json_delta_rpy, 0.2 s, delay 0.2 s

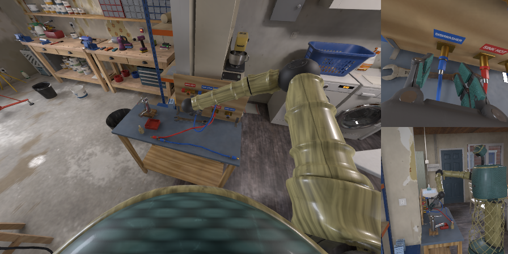R 850 -44 989, 65 -23 -73, -34 -94 0, 60. Head 0 49. Camera 129 -1 1623, 66 0 -75, 0 -100 0

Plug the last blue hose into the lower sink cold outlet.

{"arm": {"position": {"x": -45.0, "y": 8.3, "z": 17.0}, "rotation": {"roll": 0.2, "pitch": 0.1, "yaw": -7.4}}}
